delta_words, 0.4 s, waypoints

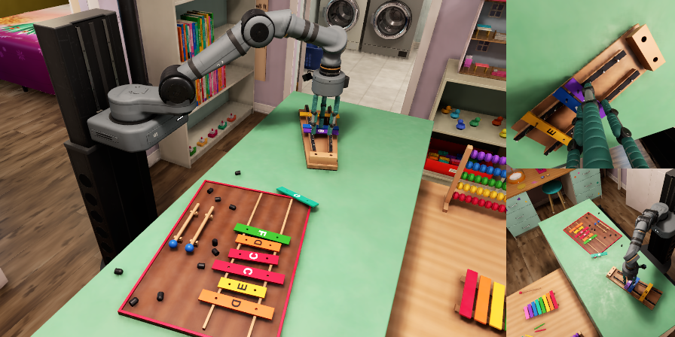R 247 609 1099, 0 100 0, -10 0 -99, 47. Base. Camera 665, 1 58 81, 100 -2 0

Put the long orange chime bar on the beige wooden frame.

R left 7 up 22 near 17 tipaway 0 B500500500
